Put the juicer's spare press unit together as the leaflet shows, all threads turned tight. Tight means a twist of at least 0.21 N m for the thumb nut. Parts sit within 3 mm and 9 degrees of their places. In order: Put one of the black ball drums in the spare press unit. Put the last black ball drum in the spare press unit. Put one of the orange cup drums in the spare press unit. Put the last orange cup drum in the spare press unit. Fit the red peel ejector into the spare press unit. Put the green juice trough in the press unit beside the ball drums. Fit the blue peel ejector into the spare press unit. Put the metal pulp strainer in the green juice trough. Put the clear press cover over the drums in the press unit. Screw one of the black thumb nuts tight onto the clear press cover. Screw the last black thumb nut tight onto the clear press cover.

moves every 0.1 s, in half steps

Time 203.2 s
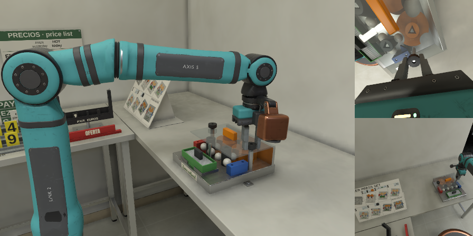C518 R552587434500600500599500517029

R498496498500550500500
R498496498500548500500
R498496498500540500500
R498498498500486500500
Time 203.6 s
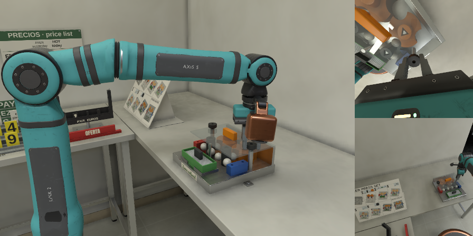C518 R552587434500600500600500491029

hold
hold
hold
hold
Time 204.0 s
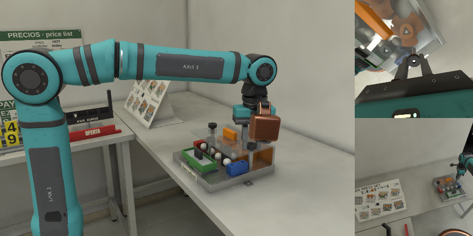C518 R552587434500600500600500501029

R498498498500510500500
R498498498500522500500
R498498500500524500500
hold
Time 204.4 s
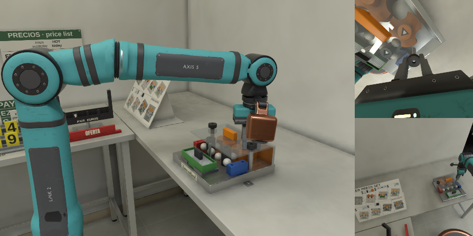C518 R552587434500600500600500494029

hold
hold
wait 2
R498498498500504500513
hold
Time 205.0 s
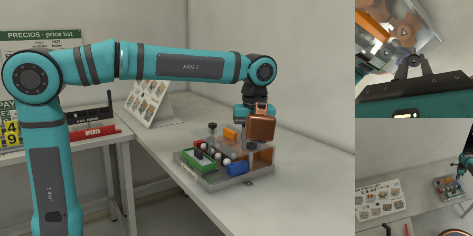C518 R552587434500600500600500491040

hold
hold
hold
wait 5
R498474500
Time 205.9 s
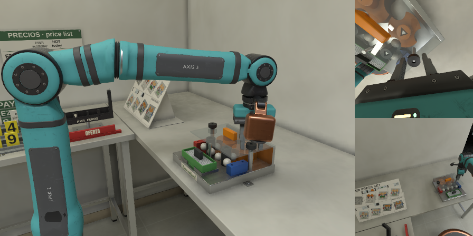C518 R552587434500600500599500490042

R498448498498496500500
R492420497492480499500
R485410491484460500538
R475412488478444498500
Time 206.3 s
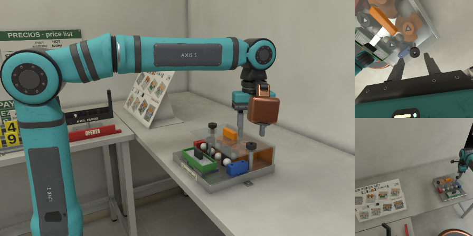C518 R551575433500600495600500504063

R468418486474436496500
R461428485472434494500
R458432485473434491500
R457438484476440489500
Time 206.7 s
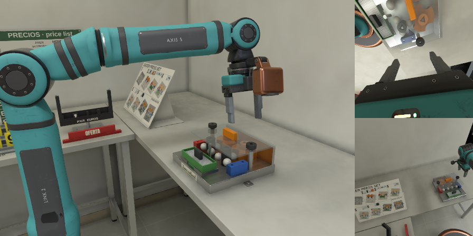C518 R545563431509598481591500541080

R459444485481448489500
R464452487486462491500
R473464491492476493500
R484478495495488497500
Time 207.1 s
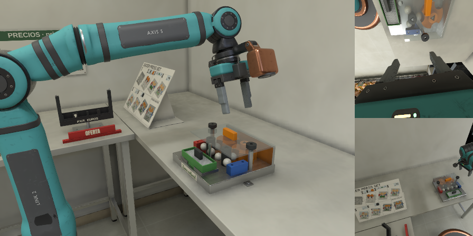C518 R539555429518595476580500560080

hold
R496496499
hold
hold
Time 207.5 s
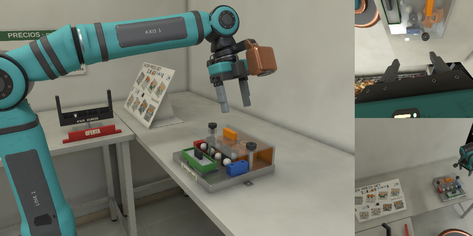C518 R539555429519595475579500561080

hold
hold
hold
hold
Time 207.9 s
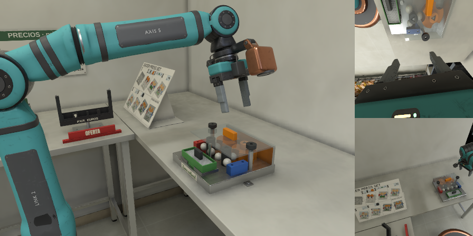C518 R539555429519595475579500561080

hold
hold
hold
hold
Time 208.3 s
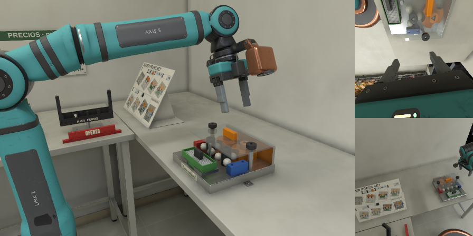C518 R539555429519595475579500561080

done
